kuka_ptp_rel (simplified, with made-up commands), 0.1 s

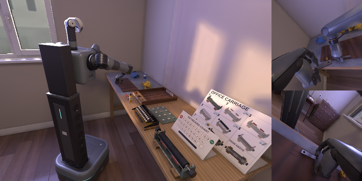R joints 59 37 -58 66 106 -84 -92, 578 -119 9, 1 0 -100, -57 82 -1, 0, tips 17 34 106, 25 57 109, 6 44 64, -13 42 57. L joints 79 61 -73 130 56 -73 75, 523 23 231, 0 1 -100, -96 28 0, 0, tips 17 -34 107, 25 -56 109, 6 -45 64, -14 -43 57. Torso joints 638. Base. Camera -821 -813 630, 86 29 -41, 34 -94 5

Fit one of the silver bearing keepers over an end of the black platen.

R: PTP_REL {A1 0.15, A2 0.77, A3 0.39, A4 1.35, A5 0.21, A6 -0.35, A7 0.89}
L: PTP_REL {A1 0.02, A2 0.05, A3 0.03, A4 0.14, A5 -0.02, A6 -0.07, A7 0.08}
L: GRIP(0.0)
